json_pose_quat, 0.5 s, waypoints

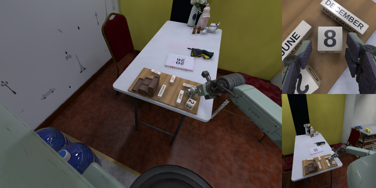R 793 59 780, 39 42 -82, 73 -68 0, 54. Base. Head 33 49. Camera 222 43 1325, 55 36 -75, 55 -84 0
{"arm": {"position": [0.793, 0.059, 0.780], "rotation": [0.119, -0.875, -0.380, -0.274], "gripper": 0.054}, "base": [0.000, 0.000, 0.000], "head": [0.577, 0.852]}

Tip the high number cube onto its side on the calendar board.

{"arm": {"position": [0.799, 0.064, 0.763], "rotation": [0.118, -0.876, -0.380, -0.275]}, "base": [0.000, 0.000, -0.001], "head": [0.579, 0.851]}
